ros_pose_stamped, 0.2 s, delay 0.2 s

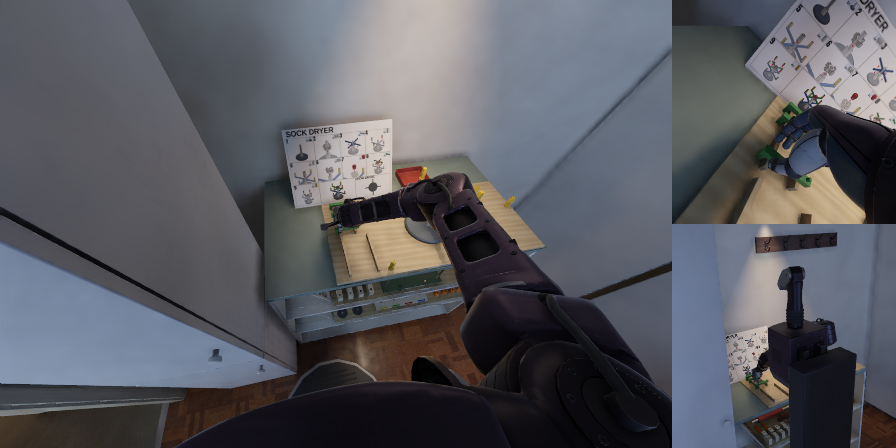R 590 -120 62, 0 1 -100, 100 0 0, 21, tips 13 23 105, 20 56 105, 5 56 105, -8 34 56, -18 33 50. Base. Camera 124 -17 713, 59 -12 -80, -20 -98 0
pose: {position: {x: 0.5897, y: -0.1200, z: 0.0622}, orientation: {x: -0.708, y: -0.706, z: -0.002, w: 0.003}}
gripper: {position: 0.0207}
thumb: {thumb_x: 0.0125, thumb_y: 0.0227, thumb_z: 0.1048}
index: {index_x: 0.0198, index_y: 0.0563, index_z: 0.1055}
middle: {middle_x: 0.0049, middle_y: 0.0557, middle_z: 0.1051}
ring: {ring_x: -0.0084, ring_y: 0.0336, ring_z: 0.0556}
little: {little_x: -0.0181, little_y: 0.0326, little_z: 0.0502}
base: {forward: 0.0000, left: 0.0000, turn_left: 0.000}

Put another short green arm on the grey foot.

pose: {position: {x: 0.5898, y: -0.1206, z: 0.0469}, orientation: {x: -0.708, y: -0.706, z: -0.003, w: 0.002}}
thumb: {thumb_x: 0.0126, thumb_y: 0.0223, thumb_z: 0.1049}
index: {index_x: 0.0199, index_y: 0.0567, index_z: 0.1055}
middle: {middle_x: 0.0048, middle_y: 0.0554, middle_z: 0.1052}
ring: {ring_x: -0.0084, ring_y: 0.0335, ring_z: 0.0556}
little: {little_x: -0.0174, little_y: 0.0328, little_z: 0.0496}
base: {forward: 0.0000, left: 0.0001, turn_left: 0.000}
